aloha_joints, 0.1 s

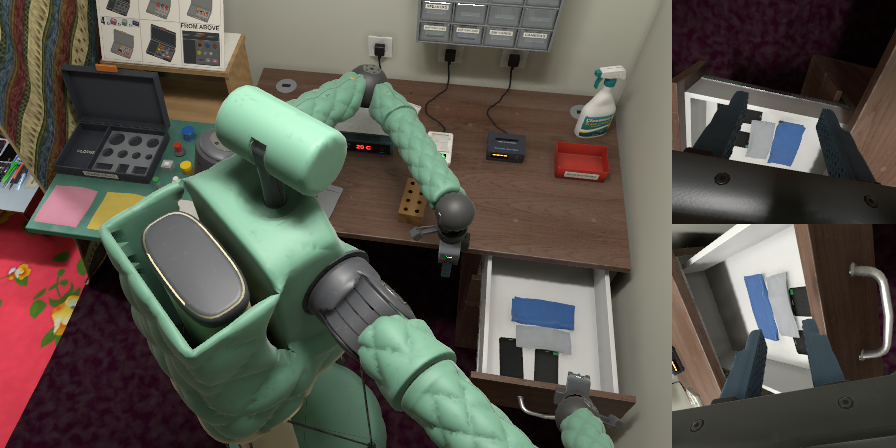R joints 26 97 -74 126 3 -12 -31, 494 -511 213, 61 30 -73, -56 -48 -67, 32. L joints 73 18 -91 129 72 -96 62, 440 -112 347, 1 0 -100, 75 66 1, 60. Torso joints 698. Base. Camera -247 -638 1673, 33 49 -81, 79 -62 -5
[1.271, 0.307, -1.591, 2.249, 1.261, -1.669, 1.084, 0.55, 0.457, 1.697, -1.297, 2.208, 0.059, -0.213, -0.547, 0.29, 0.698, 0.000, 0.000, 0.000]

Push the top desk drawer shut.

[1.278, 0.325, -1.586, 2.275, 1.281, -1.670, 1.092, 0.55, 0.608, 1.699, -1.490, 2.198, -0.333, -0.200, -0.193, 0.29, 0.698, 0.000, 0.000, 0.000]
